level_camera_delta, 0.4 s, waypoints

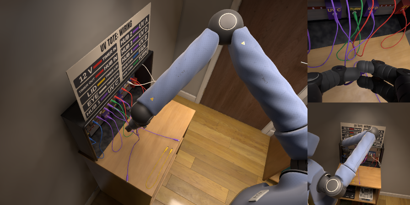R -33 945 584, -13 88 46, 73 -23 65, 0, tips 0 -9 158, 15 5 159, -15 7 160. Base. Camera 1132, 5 79 61, 100 -7 0

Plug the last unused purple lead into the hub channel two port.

R480495499513468487500t500502499i500500500m500497499 B500500500
